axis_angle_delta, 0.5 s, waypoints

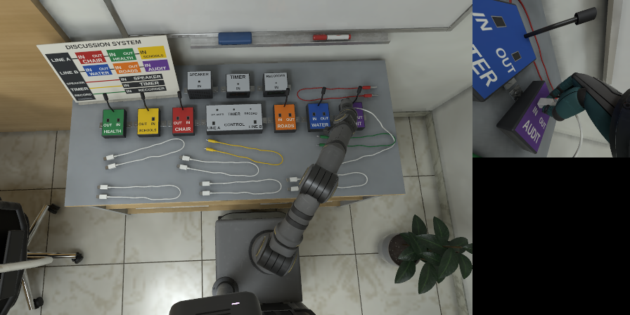R 572 -340 54, 2 -49 -87, 100 -2 4, 3, tips 10 29 103, 13 50 105, 6 38 53. Base. Camera 113 136 1280, 23 -2 -97, -4 -100 2

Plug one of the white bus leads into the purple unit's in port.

position: 0.1 0.0 -0.2; gripper: 0.0; thumb: 0.8 3.1 -1.7; index: 0.7 -3.3 -1.9; middle: 0.0 0.0 0.0
base: 0.0 0.0 0.0
